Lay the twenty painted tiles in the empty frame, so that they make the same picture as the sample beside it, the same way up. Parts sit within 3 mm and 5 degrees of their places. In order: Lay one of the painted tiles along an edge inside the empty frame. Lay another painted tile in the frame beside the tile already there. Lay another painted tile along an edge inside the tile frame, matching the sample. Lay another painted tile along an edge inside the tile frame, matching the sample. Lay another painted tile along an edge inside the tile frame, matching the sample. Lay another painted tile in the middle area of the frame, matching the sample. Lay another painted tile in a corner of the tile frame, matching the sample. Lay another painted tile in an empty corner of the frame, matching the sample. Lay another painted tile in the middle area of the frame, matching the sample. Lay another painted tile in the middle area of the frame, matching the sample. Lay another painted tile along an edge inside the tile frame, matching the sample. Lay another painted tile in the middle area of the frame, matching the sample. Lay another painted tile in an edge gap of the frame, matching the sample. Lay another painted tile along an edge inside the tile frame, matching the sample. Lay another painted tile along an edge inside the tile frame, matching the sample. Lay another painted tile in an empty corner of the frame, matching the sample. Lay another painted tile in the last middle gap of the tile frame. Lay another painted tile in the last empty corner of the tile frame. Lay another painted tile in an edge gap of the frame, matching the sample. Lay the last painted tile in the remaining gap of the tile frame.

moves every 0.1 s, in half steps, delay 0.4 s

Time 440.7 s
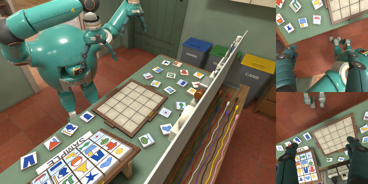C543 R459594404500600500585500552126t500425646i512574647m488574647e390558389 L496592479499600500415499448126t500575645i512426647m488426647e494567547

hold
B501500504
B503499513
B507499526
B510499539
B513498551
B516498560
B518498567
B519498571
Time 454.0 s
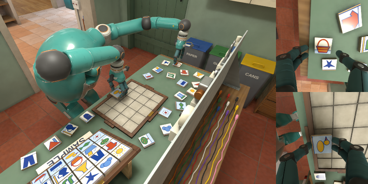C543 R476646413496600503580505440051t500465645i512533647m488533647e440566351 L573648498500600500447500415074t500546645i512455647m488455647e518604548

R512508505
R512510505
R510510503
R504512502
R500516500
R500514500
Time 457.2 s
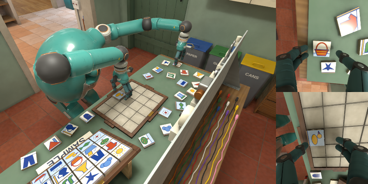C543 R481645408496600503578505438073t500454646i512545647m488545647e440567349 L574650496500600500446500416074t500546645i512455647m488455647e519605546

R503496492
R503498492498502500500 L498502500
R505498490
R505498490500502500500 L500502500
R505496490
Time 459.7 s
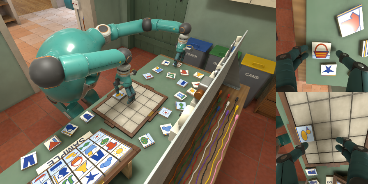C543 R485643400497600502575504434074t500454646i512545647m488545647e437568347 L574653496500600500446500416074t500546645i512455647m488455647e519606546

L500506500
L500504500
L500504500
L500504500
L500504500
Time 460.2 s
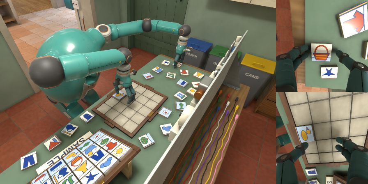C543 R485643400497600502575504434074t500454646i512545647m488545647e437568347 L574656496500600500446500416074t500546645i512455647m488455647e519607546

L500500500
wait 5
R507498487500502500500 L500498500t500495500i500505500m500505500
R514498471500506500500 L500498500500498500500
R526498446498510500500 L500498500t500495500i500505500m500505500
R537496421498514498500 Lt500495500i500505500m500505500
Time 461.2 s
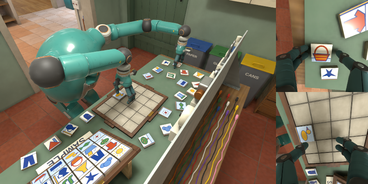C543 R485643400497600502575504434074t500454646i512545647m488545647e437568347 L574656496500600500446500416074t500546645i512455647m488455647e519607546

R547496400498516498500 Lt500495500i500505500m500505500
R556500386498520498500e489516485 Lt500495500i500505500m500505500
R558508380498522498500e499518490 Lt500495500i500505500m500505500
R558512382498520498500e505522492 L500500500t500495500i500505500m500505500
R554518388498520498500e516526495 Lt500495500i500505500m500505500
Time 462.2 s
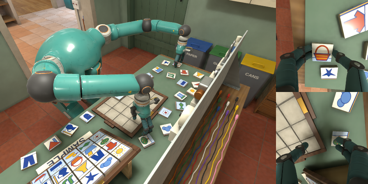C543 R508646352499600501552501415074t500454646i512545647m488545647e436578341 L574656496500600500446500416052t500535646i512466647m488466647e519607546

L489466491i500507499m500507499
R500500500 L481458479
L463458460
L446464442500502500500
L431472427
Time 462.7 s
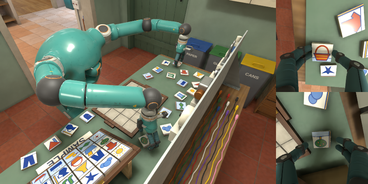C543 R512649344500600500548500412074t500454646i512545647m488545647e439581341 L574653496500600500446500416051t500534645i512466647m488466647e519606546

L422480415500502502500e510480469
L416488410500502502500e510478465
L416492410500502500500e513488455
L416498410500502500500e514500449
L418500409500502502500e512486443
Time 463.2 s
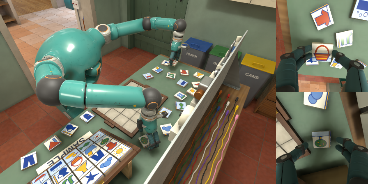C543 R512649344500600500548500413074t500454646i512545647m488545647e439581341 L558643478500600500445500416051t500535646i512467647m488467647e520602541

L418500409500502502500e510478435
L416498410500502500500e509486425
L416500410500502500500e506496419
L416502410e502496414
R500500500 L418500409498504500500e496492410
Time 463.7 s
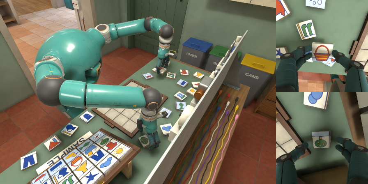C543 R512649344500600500548500413074t500454646i512545647m488545647e439581341 L534641453500600501444501417051t500535646i512467647m488467647e524598526

L416506410
L418504409
L418508409500502500500
L422512415
L428514423498502500500
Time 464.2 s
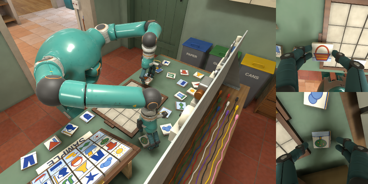C543 R512649344500600500548500413074t500454646i512545647m488545647e439581341 L511642429500600501442501419051t500535646i512467647m488467647e523596501

L446514442
L463512458
L478510477
L489506491
hold
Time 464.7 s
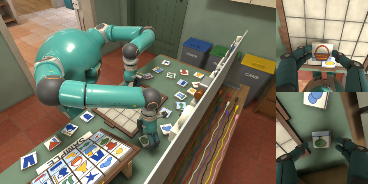C543 R512649343500600500548500413074t500454646i512545647m488545647e439581341 L491645407500600501441501420051t500535646i512467647m488467647e516597477

L500500500
hold
hold
hold
R506508504t500505500i500495500m500495500 L502512500500502500500
R511516507 L506526500
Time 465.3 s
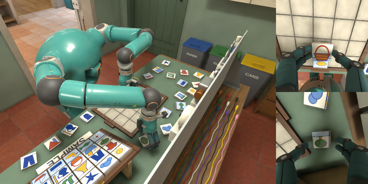C543 R512649344500600500548500413074t500454646i512545647m488545647e439581341 L488647404500600500441500420051t500535646i512467647m488467647e514597474

R506522506 L504528500
R502520502t500505500i500495500m500495500 L500520498
R500514500t500505500i500495500m500495500 L500514498
R500506500t500505500i500495500m500495500
Rt500505500i500495500m500495500 L500502502
Rt500505500i500495500m500495500
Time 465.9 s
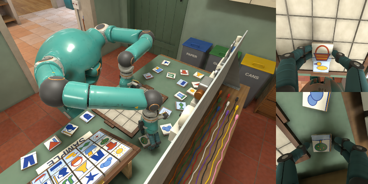C543 R514653344500600500548500413064t500459646i512540647m488540647e440583341 L488652404500600500440500420051t500535646i512467647m488467647e514600474

Rt500505500i500495500m500495500 L500500500
Rt500502500i500499500m500499500
Rt500505499i500497499m500497499
Rt500509498i500494499m500494499
Lt500493499i500504500m500504500
R500492500i500493499m500493499 Lt500498500i500502500m500502500
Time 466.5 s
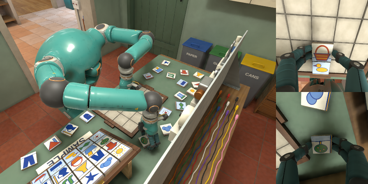C543 R514654344500600500548500413052t500465646i512534647m488534647e440583341 L488653404500600500440500420051t500535646i512467647m488467647e515601474

R500482500 L500498500t500501500i500499500m500499500
L500490500t500502500i500498500m500498500
R500492502500498500500 L502482502t500503500i500497500m500497500
R499482514500492500500 L513472507500494500500t500504500i500496500m500496500
R498466530500480498500 L527468514500484500500t500510500i500490500m500490500
R496462554500464498500e497476508 L552468526500472500500t500508500
R493468577502448500500e503476512 L577470539500460500500
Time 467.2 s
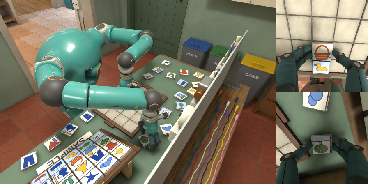C543 R514652344500600500549500413051t500466646i512534647m488534647e440583341 L488651404500600500440500420054t500536646i512465647m488465647e514600474

R493476601502432500500e509480515 L600476549500448502500
R492482615502420498500e515484517 L614484556500438502500
R490490621502416498500e521492519 L620492560500434500500
R492492623502418498500e530492526 L620494560500436498500
R490500621502418498500e536494532 L620502560500436500500
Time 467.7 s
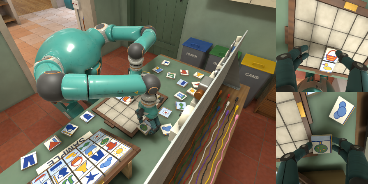C543 R512643362501600501579500439051t500466646i512534647m488534647e440577344 L505643412500600500467500406073t500546646i512455647m488455647e519596485

R490502623502416498500e541496535 L620504560500436500500
R490508621502416498500e545502539 L618512558500436500500
R490512619502418496500e547502545 L618516556500436498500
R490514613502424496500 L612520554502440498500
R493514603502430496500 L602522549500446498500
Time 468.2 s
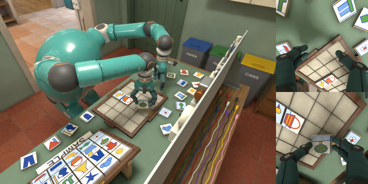C543 R510642395502600502599498514051t500466645i512534647m488534647e449575351 L539642428499600500528500404074t500546646i512455647m488455647e523596501

R493518579500444498500 L579528539500458500500
R496516556500462498500 L554524526500470500500
R498510530502478498500 L531516514500482498500
R499504512 L514508505
R498502504500498500500
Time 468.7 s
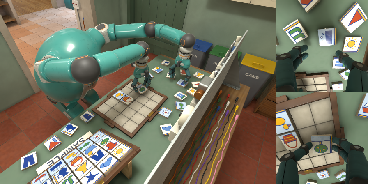C543 R508646424503600504568496573051t500466646i512534647m488534647e461577364 L567648443499600500573501432074t500546646i512455647m488455647e524599503

L500502500
hold
hold
hold
R498502498 L504510498t500495500i500505500m500505500
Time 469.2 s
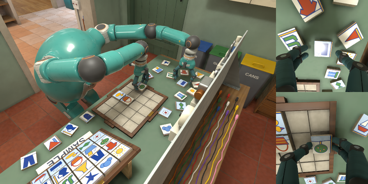C543 R507648428503600504560495580051t500466645i512534647m488534647e463578366 L572650444500600499578500438074t500546646i512455647m488455647e524600502

R494506496500498500500 L506520498500502500500
R494512496 L504522498
R498516498 L502518498t500495500i500505500m500505500
R500514500 L500514500t500495500i500505500m500505500
R500508500 L500508500t500495500i500505500m500505500
Lt500495500i500505500m500505500
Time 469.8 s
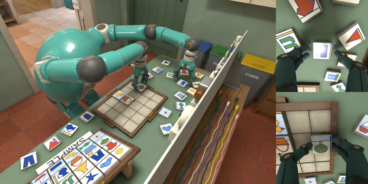C543 R506649428503600504559495581051t500466646i512534647m488534647e463579365 L572654444500600500577500437065t500541646i512459647m488459647e524602502

R500500500 Lt500495500i500505500m500505500
Lt500495500i500505500m500505500
Lt500498499i500501499m500501499
Lt500495499i500503499m500503499
Lt500491498i500506499m500506499
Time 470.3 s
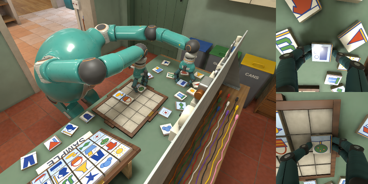C543 R507651428503600504559495581051t500466646i512534647m488534647e463580365 L572656444500600499577500437053t500535646i512465647m488466647e524603502

Rt500506499i500495499m500495499 L500498500
Rt500502500i500498500m500498500 L500488500i500507499m500507499
Rt500499500i500501500m500501500 L498480500
R500492500t500498500i500502500m500502500 L498484500
R500484498t500497500i500504500m500504500e494486500 L498490500500502500500
R501474488500504500500t500496500i500505500m500505500 L488480495502510500500
R504466472500508500500t500490500i500509500m500510500 L473464488502522500500
R506462445500516500500m500508500 L450458477500544500500
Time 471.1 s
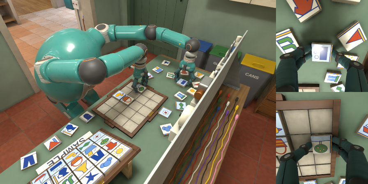C543 R506651428503600504559495581053t500464646i512535647m488535647e463580365 L572653444500600499577500437051t500534645i512466647m488466647e524601502

R509460421498522502500 L428462469500564502500
R511462399498526502500e453486455 L407472460500580502500
R514464383498532502500 L391480455500592502500
R514468377498534504500 L387488454500598502500
R514472377498534502500 L386492452500598504500
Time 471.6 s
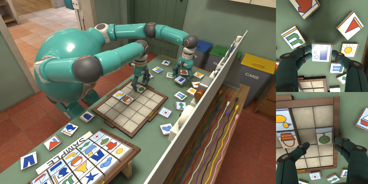C543 R508643419503600504566495575072t500455646i512543647m488544647e457576359 L564646441500600500559500420051t500534645i512466647m488466647e524597503

R516476377498534502500e464500470 L384498452500598504500
R516478379496532502500e470498478 L386498452500598504500e493496462
R514478387496530502500e479502483 L386500452500598504500e489496453
R511480395498530502500e485504487 L386500450498598504500
R508486419498522502500 L386504452498598504500
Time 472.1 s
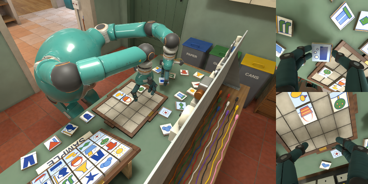C543 R511633387502600502586497552074t500454646i512544647m488545647e445575348 L534642428499600501475501403051t500534645i512466647m488466647e523596500

R506490443498516500500 L386506452498598504500
R504494470 L386510452498598504500
R503498486498504500500 L388512452498598504500
L395516455498592504500
R500500500 L403520461498584504500
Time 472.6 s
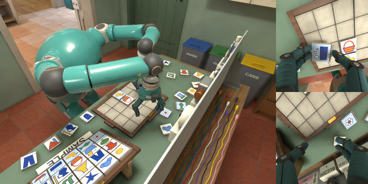C543 R514628360500600501596500529074t500454646i512544647m488545647e441576345 L502642415498600502407499463051t500534645i512466647m488466647e519597484

L426520469498564504500
L448518478498546504500
L471514486498526502500
L488508495500510500500
L496502498500502500500
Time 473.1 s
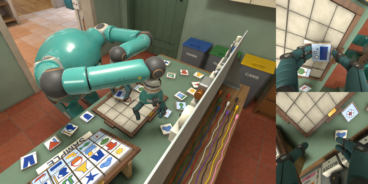C543 R514628357500600500597500525074t500454646i512544647m488545647e441577345 L476646404497600503408496540051t500534645i512466647m488466647e511600469

L500500500
hold
hold
hold
L496504500
